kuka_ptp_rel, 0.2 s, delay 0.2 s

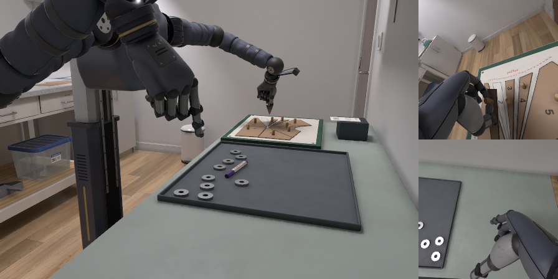R joints 10 68 19 100 84 -101 34, 426 -456 255, -26 48 -84, 88 -23 -41, 72, tips 15 -12 123, 15 106 124, 6 44 75, -10 40 66, -21 39 60. L joints 92 82 -116 92 59 -93 133, 377 627 97, -2 4 -100, 46 -89 -4, 2, tips 18 -33 107, 18 -57 108, 7 -43 71, -10 -41 63, -22 -39 57. Torso joints 716. Base. Camera 687 -977 363, -34 90 -26, 94 35 0

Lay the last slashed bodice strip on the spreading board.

R: PTP_REL {A1 0.15, A2 0.04, A3 -0.21, A4 -0.08, A5 0.00, A6 0.06, A7 0.00}
L: PTP_REL {A1 -2.07, A2 -0.07, A3 -0.65, A4 -2.99, A5 0.21, A6 3.37, A7 -0.24}
L: GRIP(0.6)
